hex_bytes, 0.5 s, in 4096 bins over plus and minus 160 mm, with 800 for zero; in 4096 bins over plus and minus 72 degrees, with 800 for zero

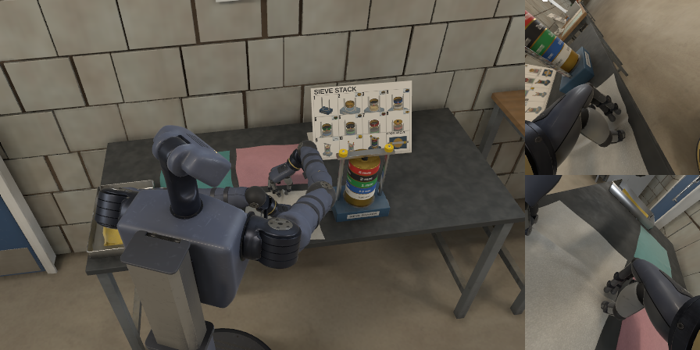R 26 1309 1270, -2 100 0, -99 -2 -14, 16, tips 15 18 124, 23 46 124, 6 51 124, -10 40 65, -21 39 59. L 53 1309 1068, 3 100 0, -99 3 -14, 24, tips 15 -11 124, 24 -54 126, 6 -47 126, -10 -40 66, -22 -39 60. Base. Camera 1324, -2 69 72, 100 3 0

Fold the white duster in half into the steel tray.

800800800800800800FFF8078977D77EA7B77E07F77947E08027FE7CD8048017D3800800800800800800FFF81967A7B37D08A37BE7EE8897A98018007C98088007DF800800800
